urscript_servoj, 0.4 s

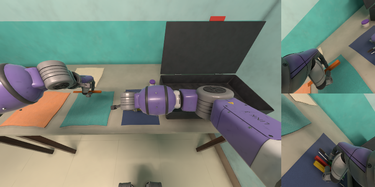R joints 90 13 -96 95 27 -89 85, 493 27 19, 0 -19 -98, 100 0 0, 13, tips 18 27 107, 18 66 108, 7 44 74, -10 40 65. L joints 98 68 -83 124 45 -71 60, 492 259 148, 0 11 -99, -100 0 0, 3, tips 18 -33 107, 18 -58 108, 7 -44 65, -10 -42 57. Torso joints 439. Base. Head 0 49. Camera 161 0 519, 66 0 -75, 0 -100 0
servoj([1.5739, 0.2191, -1.6789, 1.6645, 0.4686, -1.5590, 1.4897]) # right
rq_move(220) # right
set_thumb([0.018, 0.027, 0.107]) # right
set_index([0.018, 0.066, 0.108]) # right
set_middle([0.007, 0.044, 0.074]) # right
set_ring([-0.010, 0.040, 0.065]) # right
servoj([1.7145, 1.1934, -1.4420, 2.1566, 0.7895, -1.2428, 1.0487]) # left
rq_move(247) # left
set_thumb([0.018, -0.033, 0.107]) # left
set_index([0.018, -0.058, 0.108]) # left
set_middle([0.007, -0.044, 0.065]) # left
set_ring([-0.010, -0.042, 0.057]) # left
set_torso([0.439])
set_base([0.000, 0.000, 0.0000])
set_head([0.0012, 0.8517])

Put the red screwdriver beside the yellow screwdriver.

servoj([1.6401, 0.2563, -1.6480, 1.7594, 0.5353, -1.6162, 1.4757]) # right
servoj([1.7081, 1.1798, -1.4450, 2.1570, 0.7776, -1.2496, 1.0620]) # left
rq_move(255) # left
set_thumb([0.018, -0.036, 0.105]) # left
set_index([0.019, -0.053, 0.105]) # left
set_middle([0.007, -0.045, 0.065]) # left
set_ring([-0.010, -0.042, 0.058]) # left
